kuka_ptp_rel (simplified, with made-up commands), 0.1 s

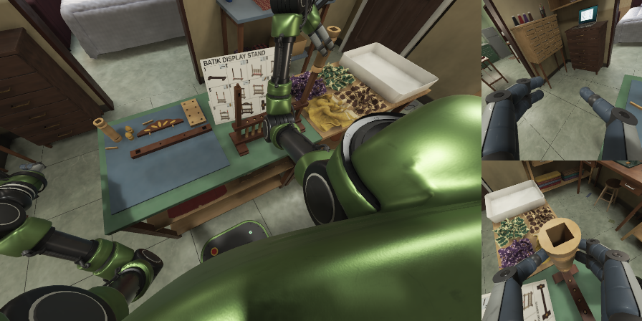R joints 18 51 111 -43 -107 132, 512 -549 385, -33 -70 -64, -91 41 2, 34, tips 0 -26 145, 12 25 146, -12 26 147. L joints 34 11 139 31 -90 69, 541 484 257, 72 64 -28, 55 -77 -32, 55, tips 0 37 145, 12 -36 147, -12 -35 146. Torso joints 485. Base. Head -26 61. Camera 93 -28 673, 43 -21 -88, -43 -90 0

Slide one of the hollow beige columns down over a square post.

R: PTP_REL {A1 -0.02, A2 -1.99, A3 0.53, A4 0.23, A5 1.08, A6 1.02}
R: GRIP(19.0)
L: GRIP(55.5)
